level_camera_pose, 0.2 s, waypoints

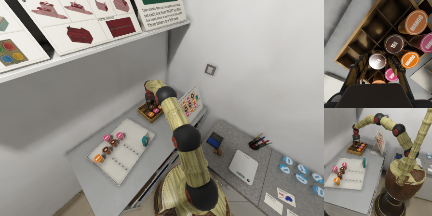R -107 852 750, 0 100 0, 100 0 2, 65. Base. Camera 1751, 0 76 65, 100 0 0
R473713438500600500600500502065 B500500500

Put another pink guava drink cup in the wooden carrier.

R473713437500600501600500502065
